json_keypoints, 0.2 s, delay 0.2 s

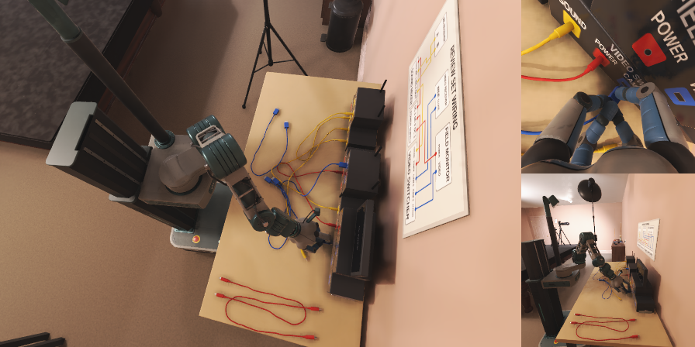R 612 -182 29, 61 -5 -79, -6 -100 1, 0, tips 0 -10 158, 30 0 158, 0 10 156, 9 0 142. Base. Camera 506 -336 1064, -13 36 -92, 99 11 -10
{"arm": {"points": [537.9, -176.0, 123.6, 612.2, -171.5, 28.9, 610.9, -191.7, 29.1], "thumb": [0.0, -9.6, 158.2], "index": [29.8, 0.0, 158.3], "middle": [0.0, 9.7, 156.5], "ring": [8.6, 0.0, 142.5]}, "base": [0.0, 0.0, 0.000]}

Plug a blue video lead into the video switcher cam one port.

{"arm": {"points": [540.7, -176.4, 124.8, 615.1, -172.2, 30.2, 613.8, -192.1, 30.4], "thumb": [0.0, -5.5, 156.3], "index": [28.5, 0.0, 158.0], "middle": [0.0, 1.9, 152.1], "ring": [6.7, 0.0, 143.6]}, "base": [0.2, 0.0, -0.001]}
